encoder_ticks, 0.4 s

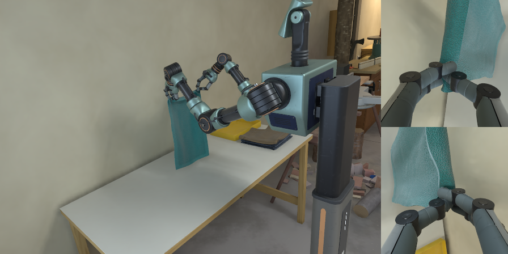R joints 56 -7 83 15 -98 9, 725 -105 485, 59 37 -72, 79 -8 61, 0, tips 0 5 141, 12 -1 144, -12 16 145. L joints 58 -5 80 17 -98 9, 733 113 491, 59 -37 -72, -79 -8 -61, 0, tips 0 5 144, 12 8 142, -12 -7 145. Torso joints 840. Base. Camera -445 1097 876, 68 -64 -35, -71 -70 -10
2689,1970,2987,2220,929,2155,0,0,5,141,12,-1,144,-12,16,145,2712,1986,2956,2237,936,2150,0,0,5,144,12,8,142,-12,-7,145,840,0,0,2048

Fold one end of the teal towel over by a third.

2632,1969,3041,2225,931,2155,0,0,26,125,12,-20,132,-12,-6,136,2653,1981,3014,2238,937,2151,0,0,-23,125,12,22,132,-12,15,133,840,0,0,2048
